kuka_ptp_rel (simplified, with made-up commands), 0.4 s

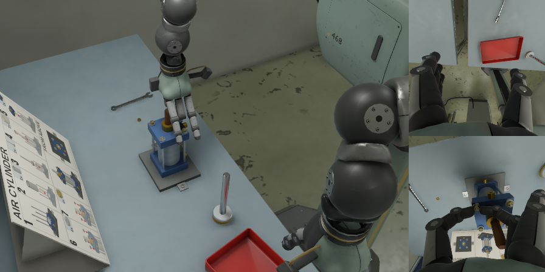R joints 111 39 -115 113 -73 11 76, 489 -195 155, 0 0 -100, 7 100 0, 8, tips 0 -14 129, 23 98 133, 0 12 131, -23 97 134. L joints -33 139 32 90 -78 39 -148, 537 401 341, 0 0 -100, 0 -100 0, 126, tips 0 76 145, 23 -74 147, 0 -74 147, -23 -74 147. Torso joints 812. Base. Camera 866 606 996, -35 -60 -72, -88 47 4

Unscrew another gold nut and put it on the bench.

R: GRIP(0.0)
R: SET_thumb({thumb_x 0.0, thumb_y 4.8, thumb_z -0.1})
R: SET_index({index_x 0.0, index_y 2.0, index_z -1.1})
R: SET_middle({middle_x 0.0, middle_y -5.0, middle_z 0.1})
R: SET_ring({ring_x 0.0, ring_y 1.3, ring_z -1.2})
